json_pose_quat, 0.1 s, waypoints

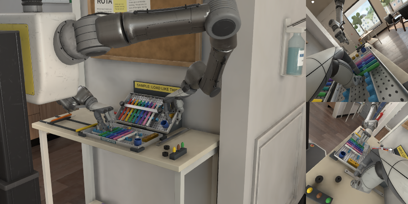R 474 -271 116, 0 0 -100, 0 100 0, 6, tips 16 33 134, 18 62 135, 7 48 68, -11 46 60. L 439 55 27, 1 -45 -90, -3 89 -45, 0, tips 17 -39 134, 18 -61 135, 7 -49 68, -11 -47 60. Camera -645 -1021 545, 77 59 -25, 60 -80 -1
{"right": {"position": [0.474, -0.271, 0.116], "rotation": [0.000, -0.002, 1.000, 0.000], "gripper": 0.006, "thumb": [0.016, 0.033, 0.134], "index": [0.018, 0.062, 0.135], "middle": [0.007, 0.048, 0.068], "ring": [-0.011, 0.046, 0.060]}, "left": {"position": [0.439, 0.055, 0.027], "rotation": [0.003, -0.015, 0.973, -0.229], "gripper": 0.000, "thumb": [0.017, -0.039, 0.134], "index": [0.018, -0.061, 0.135], "middle": [0.007, -0.049, 0.068], "ring": [-0.011, -0.047, 0.060]}}

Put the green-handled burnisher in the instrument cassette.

{"right": {"gripper": 0.004}, "left": {"rotation": [0.003, -0.015, 0.975, -0.223], "gripper": 0.002, "thumb": [0.016, -0.034, 0.134], "index": [0.018, -0.060, 0.135], "middle": [0.007, -0.048, 0.069], "ring": [-0.011, -0.046, 0.061]}}
